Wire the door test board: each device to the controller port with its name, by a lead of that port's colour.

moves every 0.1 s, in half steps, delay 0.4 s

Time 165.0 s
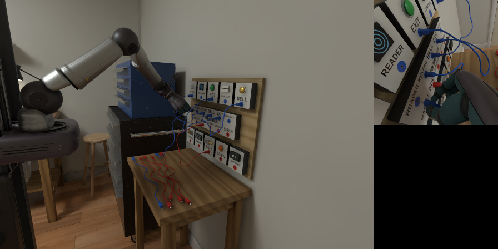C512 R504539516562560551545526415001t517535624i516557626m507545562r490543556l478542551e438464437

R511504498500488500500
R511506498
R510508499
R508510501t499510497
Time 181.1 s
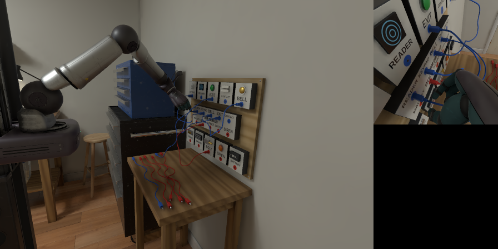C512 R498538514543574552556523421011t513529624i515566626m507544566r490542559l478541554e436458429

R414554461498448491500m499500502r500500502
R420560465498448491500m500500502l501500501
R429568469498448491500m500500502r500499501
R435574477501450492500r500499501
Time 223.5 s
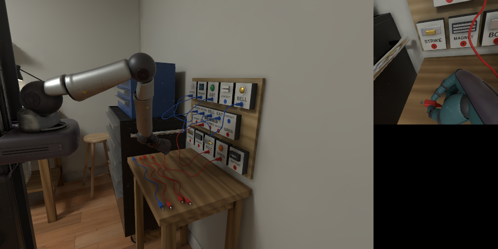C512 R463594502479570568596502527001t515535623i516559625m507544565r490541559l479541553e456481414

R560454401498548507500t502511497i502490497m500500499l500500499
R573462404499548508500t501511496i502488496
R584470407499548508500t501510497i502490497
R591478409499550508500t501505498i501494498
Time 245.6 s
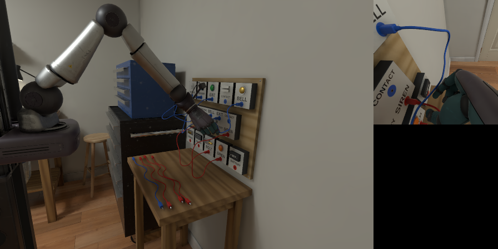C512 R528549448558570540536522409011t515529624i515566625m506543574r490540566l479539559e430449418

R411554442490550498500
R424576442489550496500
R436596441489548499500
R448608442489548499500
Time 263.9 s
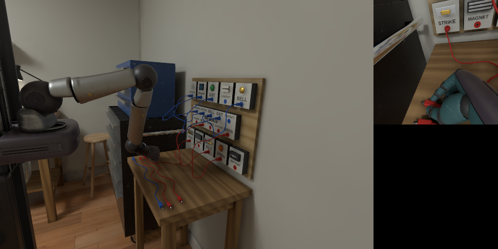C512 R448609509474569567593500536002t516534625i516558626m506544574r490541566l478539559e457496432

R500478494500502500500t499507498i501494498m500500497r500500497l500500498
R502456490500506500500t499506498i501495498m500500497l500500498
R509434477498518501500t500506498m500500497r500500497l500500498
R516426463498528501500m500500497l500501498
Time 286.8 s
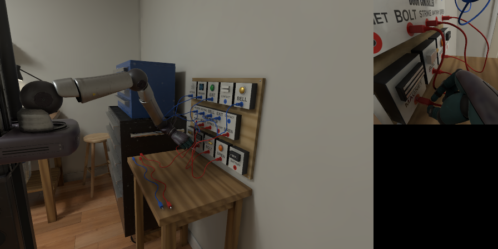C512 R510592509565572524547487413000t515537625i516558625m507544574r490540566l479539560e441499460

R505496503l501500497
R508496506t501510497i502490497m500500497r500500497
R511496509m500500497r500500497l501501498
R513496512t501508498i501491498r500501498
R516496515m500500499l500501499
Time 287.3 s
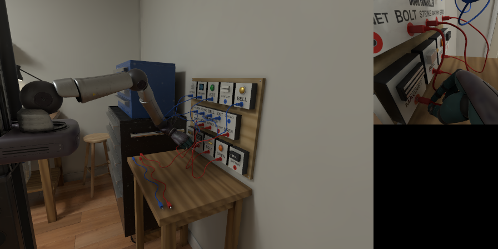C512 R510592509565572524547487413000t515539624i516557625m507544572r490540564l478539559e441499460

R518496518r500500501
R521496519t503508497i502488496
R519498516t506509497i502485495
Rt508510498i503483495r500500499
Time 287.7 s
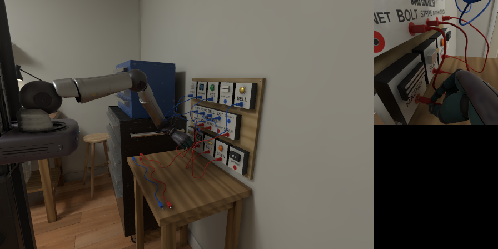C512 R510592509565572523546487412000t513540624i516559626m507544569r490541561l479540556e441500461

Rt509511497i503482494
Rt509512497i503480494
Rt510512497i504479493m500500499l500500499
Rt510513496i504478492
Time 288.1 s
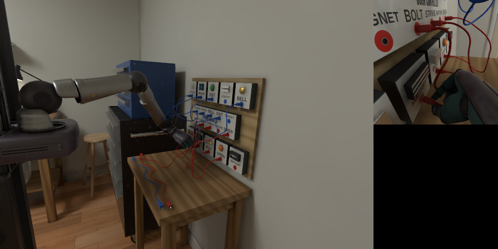C512 R512592511565572523546486412000t507541623i515561627m507544569r490541562l479540556e441502462

Rt510514496i504476492r499501499
R511496507t510512497i503479493
R506496500500500500500t510502499i502488496m500500502r500500502l500500502
R500496494t509490501i500499498m500499504r500498503l500500503
R497498490t509487501i500503498m499499505r500498504
R491498487502498499500t510487502r500499503
R486502480502498499500t504493501i500504499l500500502
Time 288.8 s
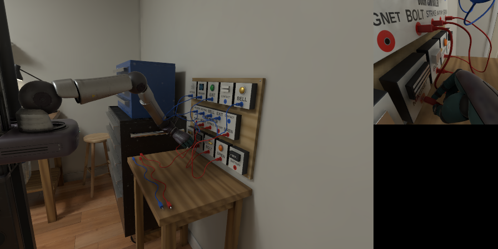C512 R512592511565572523546487412000t506542623i515562627m507544569r490541561l479540555e441502462

R486500480t501498501i500502500m500500501r500501501
R491498487502498499500t499500500r500501501
Rt499501500l501499501
hold
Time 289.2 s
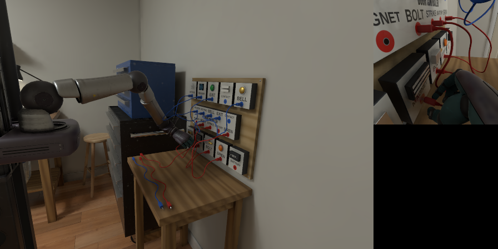C512 R511592511565572523546486412009t516529624i515564625m506543574r490539565l478540558e441500461

hold
Ri500499500
Rt499506500i500496500
R500500500502500499500
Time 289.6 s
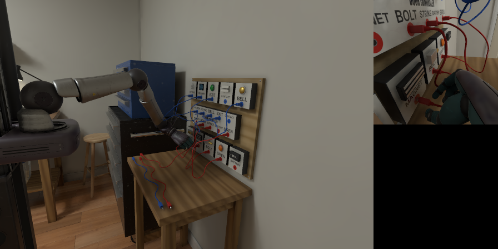C512 R510592509565572524547487413011t516529625i515565625m506543574r490540566l479539560e441499460

Rt500506500i500496500
Rt500506499i500496500
Rt500505499i500496500
Rt500505500i500495500
Ri501495500
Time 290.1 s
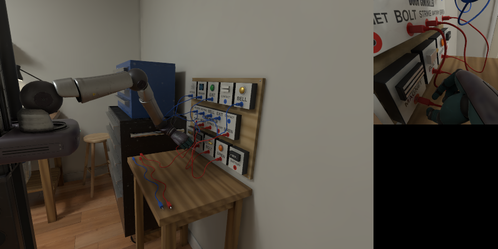C512 R510592509565572525547487413004t515533625i516562625m506543574r490540566l479539560e441499460

Rt501505498i501494498l500500499
Rt501508497i502490497m500500498r500500498l500500498
R502498499t501509497i502490497m500500497r500500497l500500497
R503496500t501510497i502489497
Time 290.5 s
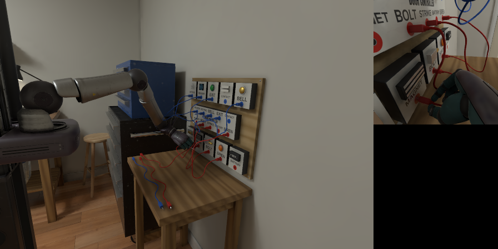C512 R510592509566571525547487413000t515538625i516558626m506543574r490540566l479539560e441499460

R505494503t501511497i502488496m500500497r500500497l500500497
R508494506t501512496m500500497l500501498
R512496511t501513496i502486495m500500497r500501498
R515496514t502514495m500500497r500501498l500501499
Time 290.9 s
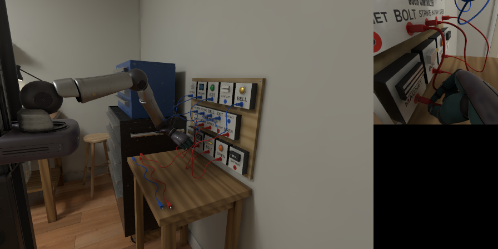C512 R510592509566571525547487413000t515539624i516556626m506543572r490540564l479539557e441499460

R517496517t502515495i503484494
R521494519t503516494i503482493
R524494522t503512496i503485495
R527494522t503506498i502490497m500500501
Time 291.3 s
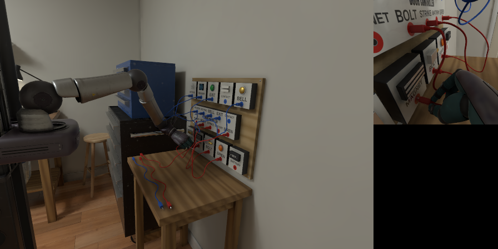C512 R510592509565572524547487412000t514540624i516557626m506544569r490541561l478540555e441500461

Rt504507498i502487496r500500501l501500501
Rt508508498i502485495
Rt510509498i503483495
Rt510510498i503481494
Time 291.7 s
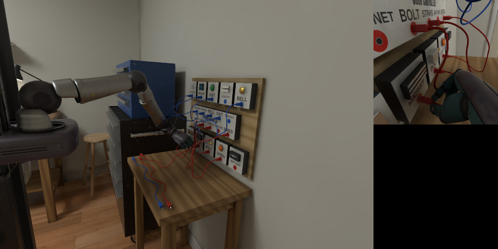C512 R512592511565572524546487412000t508541623i516561627m506544568r490541560l478540555e441502461

Rt510511497i503480493
R515498508t511512497i504479493r500500499l500500499
R512498505t510510498i503481494l500500499
R506498500502500499500t510501500i502490496m500500502r500500502l500500501
R500498494t509491501i500500498m500501503l500500503
R497500490t509487502i500503499m500501504
R493500485t510488501i500504499m500500502r500500502
R484502482t504493501i500504500m500500502r500500502l500500501
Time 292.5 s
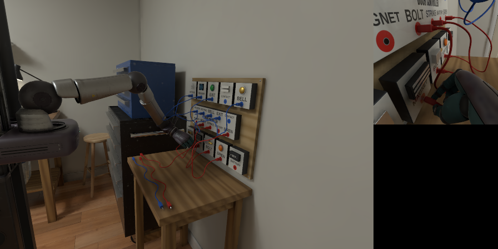C512 R512592511565572524546487412000t505542623i515561627m506544569r490541561l479540555e441502462

R484500482t501498500
Ri499501500m500499501r500500502l500499501
Rt499501500m500499501r500499501
hold
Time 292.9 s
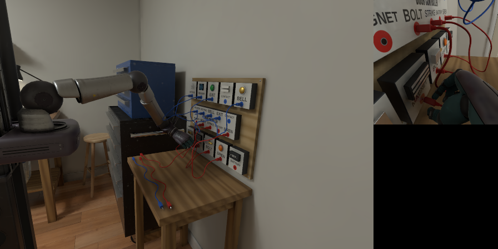C512 R511592510565572524546487412010t515529624i515564625m506544573r490541564l479540558e441500461

Rl501500501
hold
R497498497t500505500i501495500
R497498497502498499500
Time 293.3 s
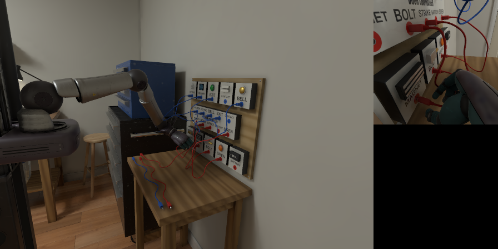C512 R510593509566571524546487412011t515529625i515565625m506544574r490540566l479539559e441499461

R497496497t500505500
Rt499505500i500495500
Rt499505500i500496500
R499498498t500505500i500495500
Rt500505500i500495500
Ri500495500
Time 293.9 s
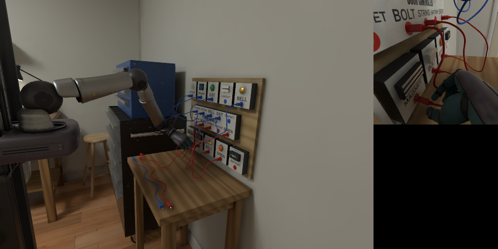C512 R510592509566571525547487413003t515533625i516560625m506544574r490540566l479539560e441499460

Rt501510497i502490497m500500499r500500499l500500499
R502498499t502521492i503480492m500500497r500500497l500500497
R503496500t503528488i505473487
R505494503m500500497r500500497
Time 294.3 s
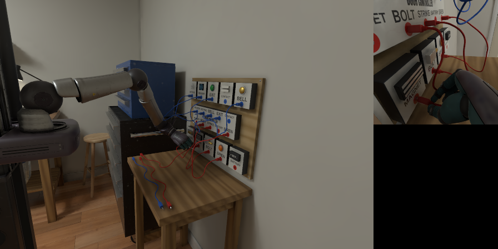C512 R510592509566571525547487413000t515538625i516556626m506544574r490540566l479539560e441499460

R508494506t504530486i506470485m500500497r500500497l501500498
R511494509t505532484i507468483m500500497l501500498
R515496514t505533483i507466481m500500497r500500497l500500498
R517496517m500500497r500500497l500500498
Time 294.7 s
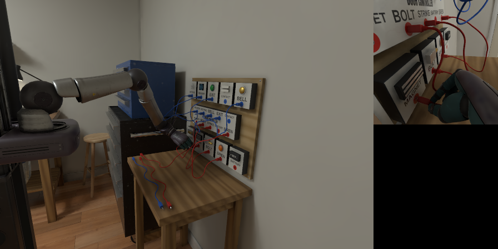C512 R510592509566571525547487413000t514540625i516555626m506544572r491540563l479540557e441499460

R521496519500498497500m500500497l500500498
R525494520
R528494521m500500497r499501498l500501498
R528492521
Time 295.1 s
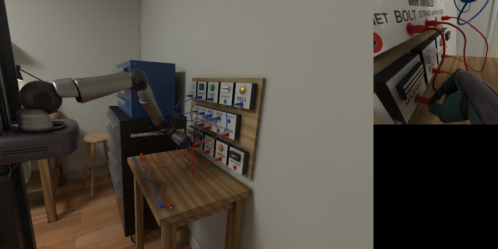C512 R510592509565572524546487412000t514540624i516555626m506544568r491540560l479540555e441500461

R528492521
Ri507465481m500501498r500502499l500501499
hold
hold
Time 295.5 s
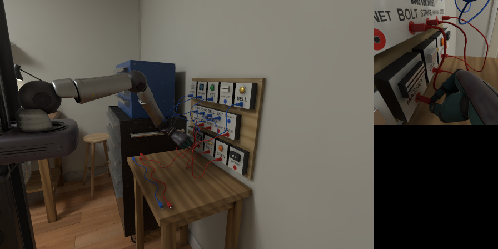C512 R510592510566572523546486412000t513541624i516556626m506544565r490540558l479540553e441502462

R511498507502498499500t506527487i507467484m500500501
R497496497t504511495i504482492m500501503r500499502l500500502
R485494489t502493500i500500498m500499508r500498507l500499503
R469488479500496500500t501486501i499507499r500499506l501498507
R446478467500490500500t500485501i498508499m500500506r500499504
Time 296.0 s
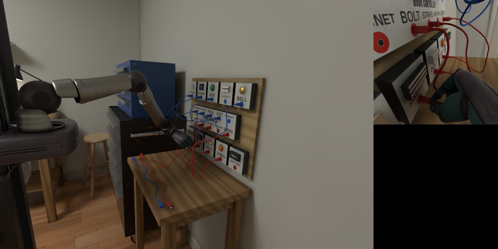C512 R511592510566572523546486412000t513543623i516558627m507545563r490542556l478541551e441502462

R423470453502482499500t500489501i498508499m500501503r500500502
R411464442503472500500t500496500i499503500m500500502r500500502l500500502
R406462436503462500500t500501500r500500502
R407462437504454502500t500501500i500499501m500499501r500500502
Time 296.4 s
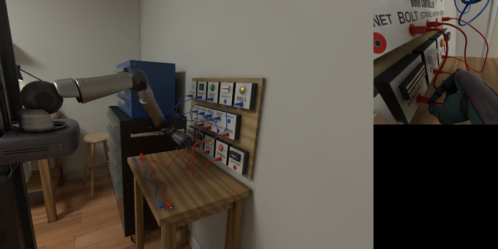C512 R509591509566571524547486413002t515535624i516561625m507544570r490540562l479540556e441496460

R412466441503450503500i500499500m500499501r500500502
R418472447503450503500
R424480452503450503500m499500501
R428490459503448503500
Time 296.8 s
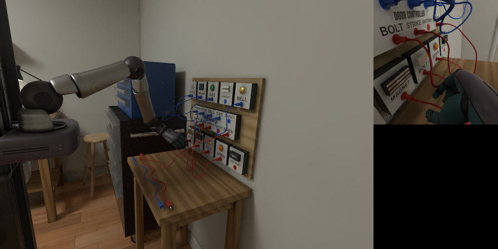C512 R494586501561571535560487421012t515528624i515566625m507544573r490540564l479539559e438480454

R433498468503448503500
R435506479503448503500
R437512491502448506500
R439518500502448506500
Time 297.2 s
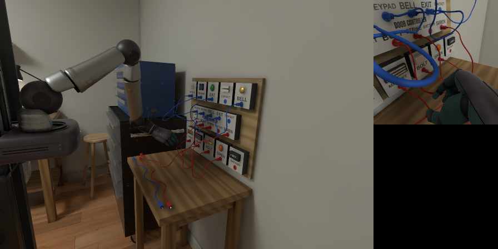C512 R481581494548571552580489441010t515529624i515565625m506544574r490540566l479539559e436469447

R443520507501448504500
R445524513503448503500
R446526517503448503500
R447528521502448506500
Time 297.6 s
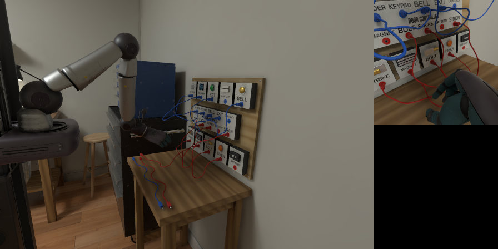C512 R470582492530571564594491466011t515529624i515565625m506544574r490540566l479539559e438467442

R449528523501448504500
R448526526501448504500
R448526526501450504500
R447526527501450504500
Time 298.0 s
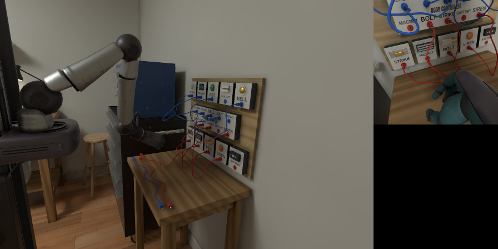C512 R460586494509571570600493494011t515529624i515565625m506544574r490540566l479539559e442470439

R446526526501448504500
R445528528501448504500
R445528528498450504500
R448534529498456504500
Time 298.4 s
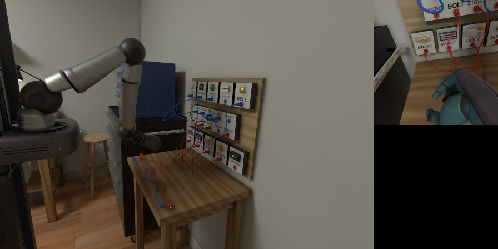C512 R451591499487570570597496522011t515529624i515565625m506544574r490540566l479539559e446474437

R452536528500462503500
R461540525500472503500
R469538522498482501500
R480528514500490500500
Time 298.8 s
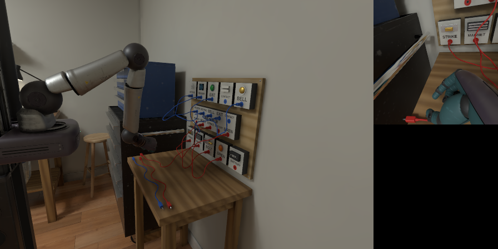C512 R442596504466570563587498549011t515529624i515565625m506544574r490540566l479539559e449479435

hold
R496504501
hold
hold
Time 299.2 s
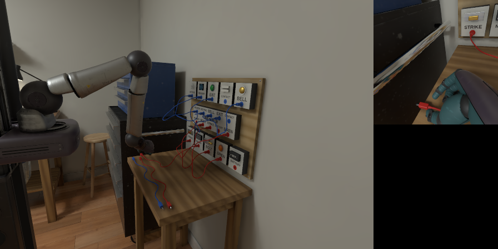C512 R435602508456570557579500561011t515529624i515565625m506544574r490540566l479539559e451485438

R494506518500502500500
R493514535498504501500
R492522536
R494528524
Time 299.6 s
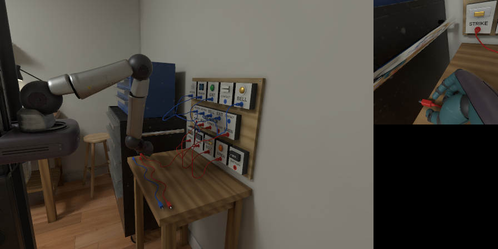C512 R434604508456570556578499562011t515529624i515565625m506544574r490540566l479539559e451486438

R495526510
R498520501
R499512498
hold
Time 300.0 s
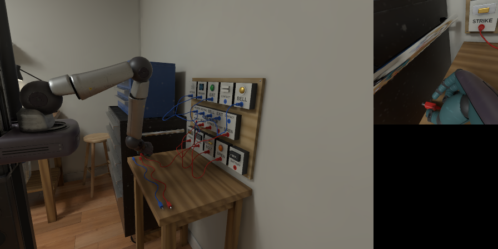C512 R433607513456570556579500561011t515529624i515565625m506544574r490540566l479539559e450490442

hold
hold
Rt499505500i500495500
hold
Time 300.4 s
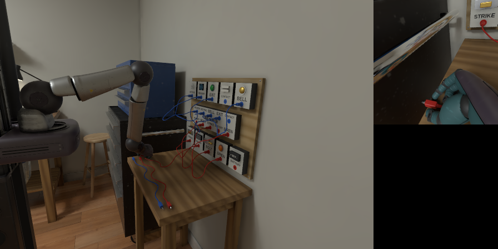C512 R433609514456570557579500561010t516529624i515565625m506544574r490540566l479539559e451492443

hold
Rt499505500i501494500
Rt499505500i501495500
Rt499505500i501495500
Rt499503499i500497499
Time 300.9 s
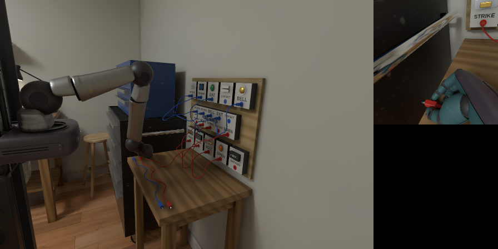C512 R433609514456570557579500561005t516532625i515561626m506544574r490540566l479539559e451492443

Rt499508497i501492497m500500499r500500498l500500499
Rt500513495i502487495m501500497r500500497l500500497
Rt500515495i502486495l501500497
R502490496m500500497r500500497
R507470489500504500500m500500497r500500497l501501498
